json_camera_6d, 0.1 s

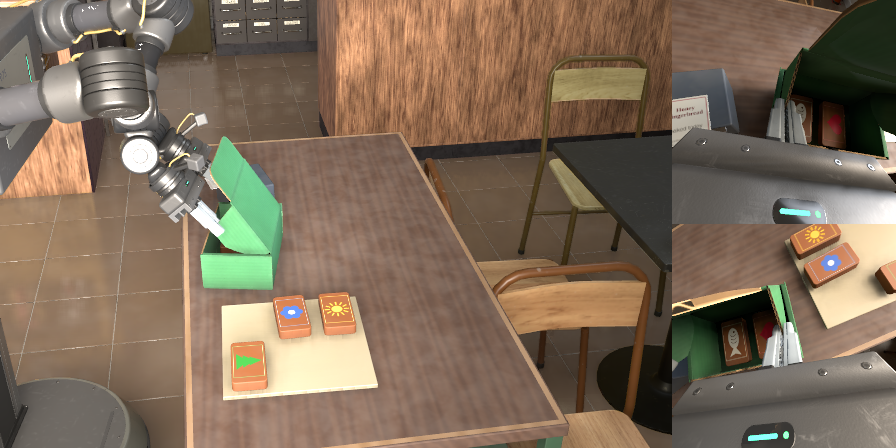R -231 7 1632, 65 67 35, -8 52 -85, 2. L -228 -84 1800, 80 54 27, -4 49 -87, 2. Base. Camera 1824, 0 -86 -50
{"right": {"position": [-0.231, 0.007, 1.632], "rotation": [0.752, -0.529, -0.392, -0.081, 0.517, -0.852], "gripper": 0.002}, "left": {"position": [-0.228, -0.084, 1.800], "rotation": [0.602, -0.684, -0.412, -0.037, 0.492, -0.870], "gripper": 0.002}, "base": [0.000, 0.000, 0.000]}

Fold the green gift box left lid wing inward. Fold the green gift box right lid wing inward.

{"right": {"position": [-0.234, 0.009, 1.634], "rotation": [0.736, -0.552, -0.392, -0.075, 0.508, -0.858], "gripper": 0.003}, "left": {"position": [-0.229, -0.081, 1.803], "rotation": [0.577, -0.696, -0.427, -0.046, 0.494, -0.868], "gripper": 0.003}, "base": [0.000, 0.000, 0.000]}
